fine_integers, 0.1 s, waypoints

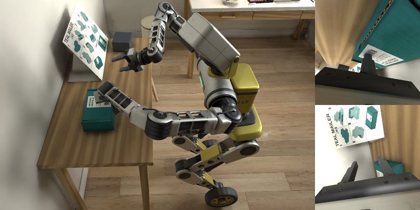R 495 -174 173, 87 -24 -43, -44 -1 -90, 60. L 553 -27 82, 16 -56 -82, 96 26 1, 0. Base. Camera 357 860 985, -4 -68 -73, -100 6 0
49528,-17367,17326,-14691,16976,-11790,6007,55275,-2692,8222,15813,20684,-4940,0,0,0,0

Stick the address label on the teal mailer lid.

49590,-17385,17244,-14701,17015,-11842,6007,55252,-2764,7431,15883,20770,-5016,37,-5,1,-1
